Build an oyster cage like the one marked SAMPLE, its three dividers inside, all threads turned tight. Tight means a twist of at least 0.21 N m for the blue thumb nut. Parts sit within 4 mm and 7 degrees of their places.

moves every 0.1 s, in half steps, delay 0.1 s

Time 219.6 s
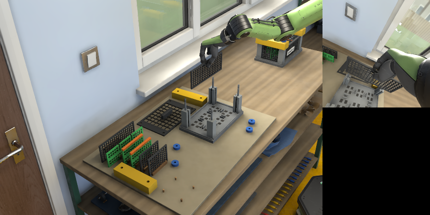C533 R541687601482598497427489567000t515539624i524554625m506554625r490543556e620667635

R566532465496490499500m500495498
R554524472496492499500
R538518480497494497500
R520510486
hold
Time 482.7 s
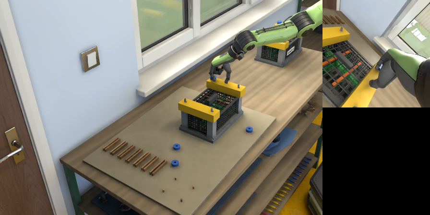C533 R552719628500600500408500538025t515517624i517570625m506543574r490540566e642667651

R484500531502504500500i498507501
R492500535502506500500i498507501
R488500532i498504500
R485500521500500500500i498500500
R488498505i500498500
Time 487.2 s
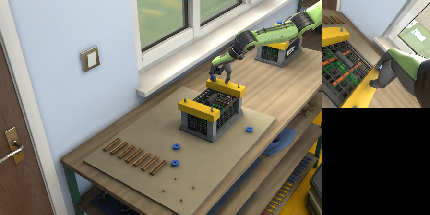C533 R552719628500600500408500538025t515517624i517571625m506543574r490540566e642667651

R485500527502504500500i498506501
R492500533502508500500i498505501
R488500532i498504500
R484500523500500500500
R488498507i500499499
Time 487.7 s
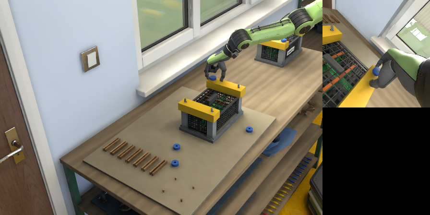C533 R548719635500600500408500540029t515517624i515579626m506544574r490540566e640663651

Ri500498500
Ri500498500
hold
Ri500499500
hold
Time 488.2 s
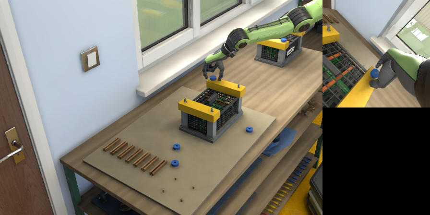C533 R547719635500600500408500539028t515517624i515577626m506543574r490540566e639662650

hold
hold
Rt500505500i500494500
hold
Rt500505500i500494500
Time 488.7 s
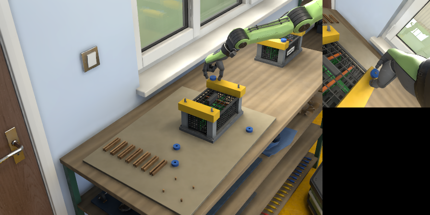C533 R546719635500600500408500539022t515520624i515573626m506543574r490540566e639662650

Rt500504500i500494500
Rt500504500i500494500
Rt500504500i500494500
Rt499504500i500494500
Rt500505500i500499500
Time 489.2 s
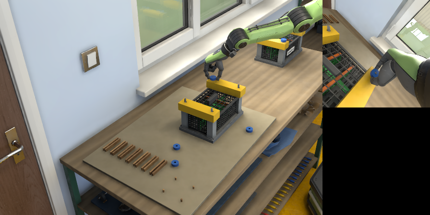C533 R546719635500600500408500539014t515526625i515566626m506543574r490540566e639662650

Rt500501500i500496499
Rt500505499i501491498m500500499r500500499
Rt501509497i502487496m500500497r500500497
Rt501511497i502486496
Rt501511497m500500497r500500497
Rm500500497r500500497
Rm500500497r500500497
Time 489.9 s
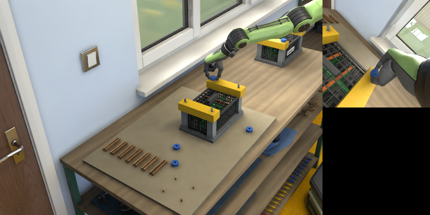C533 R546719636500600500408500539012t516527624i515565626m506544571r490540563e639662651

Rm500500497r500500497
hold
Rm500500497r500501497
hold
Rm500500497r500501498
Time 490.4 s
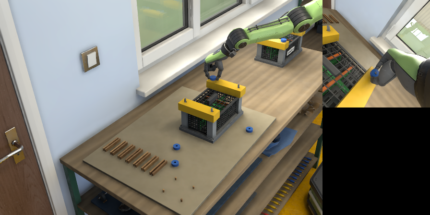C533 R546719636500600500408500539012t516527624i515565626m506544566r490541558e639662651

hold
Rm500501498r500501499
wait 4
Rt501506499i501494499m500500501r500500501
Rt500496500i500504500m500500502r500499502
Rt498495500i501505500m500500503r500499503
Rt493497500i507502500m500500503
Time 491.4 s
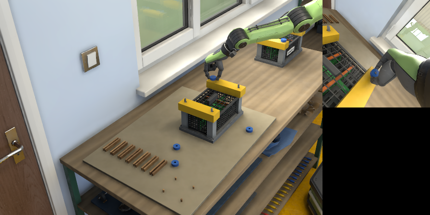C533 R547719635500600500408500539017t515524624i516568626m506545565r490541558e639662650

Rt487502500i513498500r500500502
Rt485507500i515493500m500500502
Rt490508500i510492500r500500502
Rt498509500i501491499m500500502
Rt506512499i494489497
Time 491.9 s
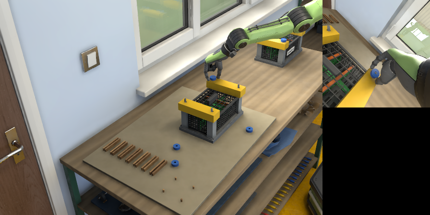C533 R547719635500600500408500539006t499531625i532560626m506545568r490541561e639662650

Rt510513498i493487496
R500500500t511507499i494490497
Ri494491497r500500501
Rt511507499i493491497
Rt512508498i493491496m500500501
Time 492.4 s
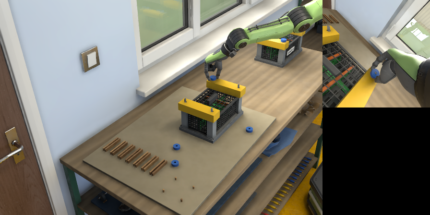C533 R546719635500600500408500539006t503531624i527560626m506545569r490541562e639662650

Rt512509498i493491496
Rt513510497i493490496
Rt513512496i494489496
Rt511513496i495488496
Rt509514496
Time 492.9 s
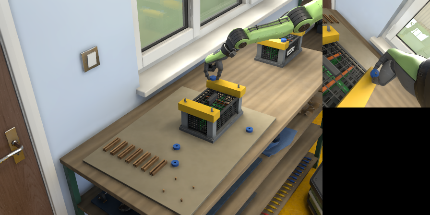C533 R546719636500600500408500539013t513527625i517565626m506545570r490541562e639662650

Rt504500500i498501500
Rt502497500i499504500
Rt501496500
Rt496497500i504502500
Rt488500500i511499500
